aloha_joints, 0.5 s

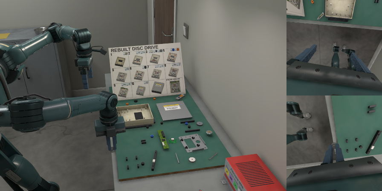R joints 98 12 -114 71 -75 72 -48, 537 -53 83, 0 1 -100, 98 22 0, 10. L joints 109 56 -94 111 -76 97 -124, 413 238 237, 0 0 -100, 0 -100 0, 110. Torso joints 408. Base. Camera 674 -916 762, -1 88 -47, 100 -1 -3
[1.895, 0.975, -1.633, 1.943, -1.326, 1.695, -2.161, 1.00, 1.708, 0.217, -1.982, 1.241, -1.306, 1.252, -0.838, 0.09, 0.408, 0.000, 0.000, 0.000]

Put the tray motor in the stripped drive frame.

[1.894, 0.974, -1.633, 1.943, -1.326, 1.695, -2.162, 1.00, 1.801, 0.202, -1.999, 1.523, -1.307, 1.205, -0.257, 0.07, 0.409, 0.000, 0.000, 0.000]
